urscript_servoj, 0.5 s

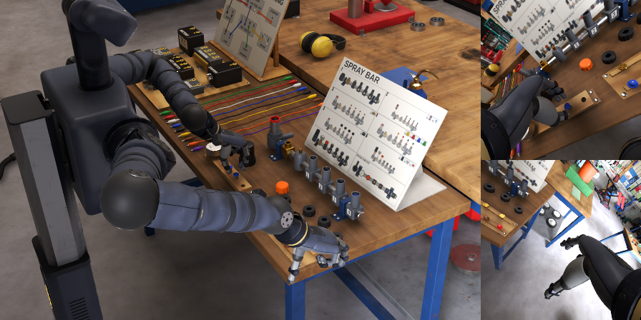R joints 43 124 -68 130 83 -24 20, 335 -470 1021, 0 0 -100, 100 1 0, 96, tips 15 -12 123, 24 105 124, 6 106 125, -10 40 66, -22 39 59. L joints 68 41 -97 131 25 -89 96, 424 102 916, 2 0 -100, -100 -1 -2, 25, tips 15 -27 124, 24 -66 126, 6 -67 126, -10 -40 66, -21 -39 60. Torso joints 742. Base. Camera -232 -1348 1985, 35 76 -55, 89 -45 -5
servoj([0.7464, 2.1579, -1.1920, 2.2705, 1.4552, -0.4116, 0.3489]) # right
rq_move(0) # right
set_thumb([0.015, -0.012, 0.123]) # right
set_index([0.024, 0.105, 0.124]) # right
set_middle([0.006, 0.106, 0.125]) # right
set_ring([-0.010, 0.040, 0.066]) # right
set_little([-0.022, 0.039, 0.059]) # right
servoj([1.1833, 0.7091, -1.6878, 2.2934, 0.4422, -1.5485, 1.6691]) # left
rq_move(190) # left
set_thumb([0.015, -0.027, 0.124]) # left
set_index([0.024, -0.066, 0.126]) # left
set_middle([0.006, -0.067, 0.126]) # left
set_ring([-0.010, -0.040, 0.066]) # left
set_little([-0.021, -0.039, 0.060]) # left
set_torso([0.742])
set_base([0.000, 0.000, 0.0000])

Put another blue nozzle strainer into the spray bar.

set_index([0.023, 0.106, 0.124]) # right
servoj([1.1351, 0.7046, -1.7147, 2.2522, 0.3769, -1.5106, 1.6760]) # left
set_little([-0.022, -0.039, 0.059]) # left
set_base([0.000, 0.000, 0.0001])
